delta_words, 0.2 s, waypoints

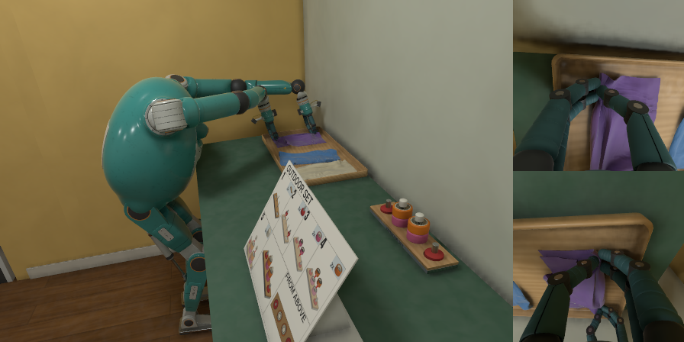R 38 640 1703, 26 97 -1, -18 5 98, 0, tips 0 -7 147, 12 8 148, -12 8 149. L 236 638 1739, 29 94 -17, 16 -22 -96, 0, tips 0 5 146, 12 -5 148, -12 -7 146. Base. Camera 667, -4 43 90, 100 9 0

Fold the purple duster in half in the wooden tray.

R up 1 tipaway 0t500508496i500494497m500492496 L right 1 up 1 near 1 tipaway 0t500495497i500505497m500503499 B500500500
